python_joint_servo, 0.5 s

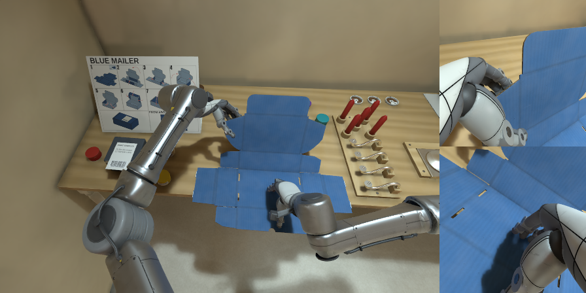R joints 73 22 -87 112 36 -83 109, 545 121 24, -7 13 -99, 100 7 -6, 104, tips 9 -10 133, 24 112 135, 7 114 135, -11 113 131. L joints 59 55 -38 75 102 -67 26, 750 262 166, -30 -62 -72, -95 25 18, 53, tips 14 -20 134, 25 -93 135, 7 -86 135, -11 -85 131. Torso joints 596. Base. Camera 253 273 743, 59 5 -81, 7 -100 -1
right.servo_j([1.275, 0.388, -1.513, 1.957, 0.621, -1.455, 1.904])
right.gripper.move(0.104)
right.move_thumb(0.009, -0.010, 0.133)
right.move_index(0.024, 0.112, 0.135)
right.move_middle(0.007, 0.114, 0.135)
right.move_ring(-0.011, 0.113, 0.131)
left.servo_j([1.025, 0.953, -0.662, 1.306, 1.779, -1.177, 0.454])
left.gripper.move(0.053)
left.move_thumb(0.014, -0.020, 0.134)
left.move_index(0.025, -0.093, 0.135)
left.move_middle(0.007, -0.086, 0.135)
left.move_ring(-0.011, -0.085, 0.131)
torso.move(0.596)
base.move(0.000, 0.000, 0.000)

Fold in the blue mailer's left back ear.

right.servo_j([1.262, 0.388, -1.504, 1.930, 0.678, -1.419, 1.875])
right.move_middle(0.006, 0.107, 0.138)
left.servo_j([0.941, 1.084, -0.604, 1.568, 1.849, -1.253, 0.055])
left.gripper.move(0.047)
left.move_thumb(0.014, -0.019, 0.135)
left.move_index(0.025, -0.083, 0.135)
left.move_middle(0.007, -0.083, 0.136)
left.move_ring(-0.011, -0.083, 0.131)
torso.move(0.595)
